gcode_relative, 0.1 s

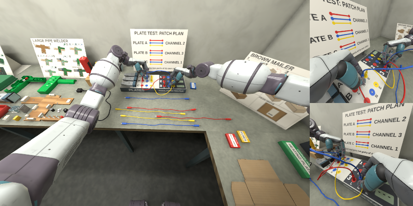R 825 -86 856, -14 58 -81, 97 25 2, 0, tips 21 45 152, 25 71 155, 9 56 78. L 880 95 869, -38 -48 -79, -81 59 3, 0, tips 22 -44 153, 24 -70 155, 9 -55 79. Base. Camera 222 3 1353, 63 3 -78, 4 -100 0

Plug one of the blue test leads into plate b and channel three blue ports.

T2 G91 G1 X-3.5 Y4.9 Z-0.2
